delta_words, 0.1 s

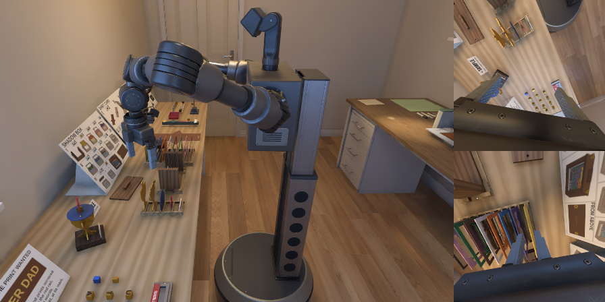R -434 629 1365, 1 100 0, -100 1 -3, 22. L -275 454 797, 0 100 0, 76 0 -66, 110. Base. Camera 793, 0 47 88, 100 -1 0

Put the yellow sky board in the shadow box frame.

R down 4 tipaway 0 L right 1 B500500500
